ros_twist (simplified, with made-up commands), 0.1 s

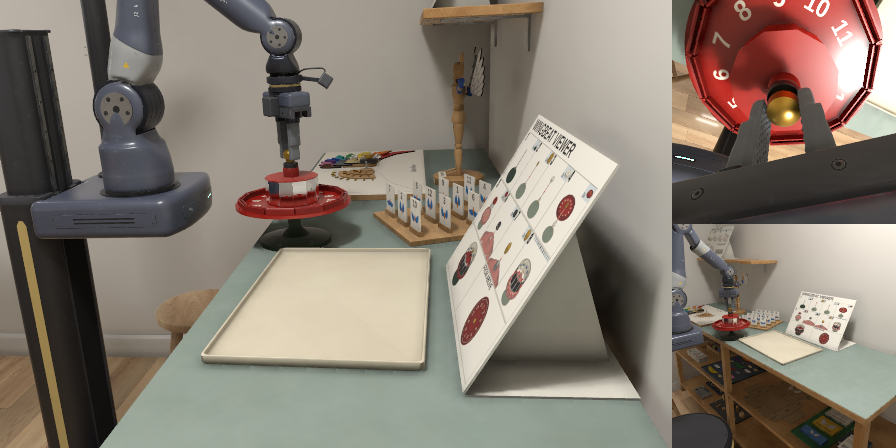R 384 -5 185, 0 0 -100, 65 -76 0, 26. Base. Camera 627 -1249 398, -12 95 -28, 99 11 -5

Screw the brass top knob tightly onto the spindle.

twist: {linear: {x: 0.000, y: 0.000, z: 0.000}, angular: {x: 0.00, y: 0.00, z: -1.79}}
gripper: {position: 0.036}
cmd_vel: {linear: {x: 0.000, y: 0.000}, angular: {z: 0.00}}
